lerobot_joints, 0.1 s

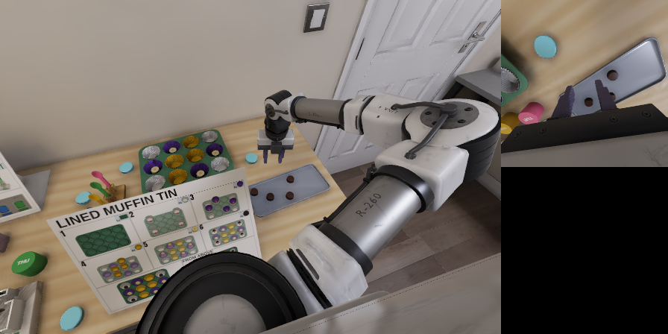R joints 75 108 -112 104 -76 65 -142, 681 -228 99, 0 0 -100, -26 -96 0, 40. Torso joints 685. Base. Head -16 52. Camera 242 -21 669, 59 -17 -79, -28 -96 0
{"j1.pos": 74.6, "j2.pos": 108.4, "j3.pos": -112.0, "j4.pos": 104.2, "j5.pos": -76.0, "j6.pos": 65.1, "j7.pos": -141.9, "grip.pos": 36, "t1.pos": 684.8, "forward.pos": 0.0, "left.pos": 0.0, "turn_left.pos": 0.0, "pan.pos": -16.1, "tilt.pos": 52.0}

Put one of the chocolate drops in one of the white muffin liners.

{"j1.pos": 79.7, "j2.pos": 107.8, "j3.pos": -113.1, "j4.pos": 104.4, "j5.pos": -77.0, "j6.pos": 64.3, "j7.pos": -146.7, "grip.pos": 36, "t1.pos": 684.7, "forward.pos": 0.0, "left.pos": -0.2, "turn_left.pos": 0.0, "pan.pos": -16.0, "tilt.pos": 52.1}
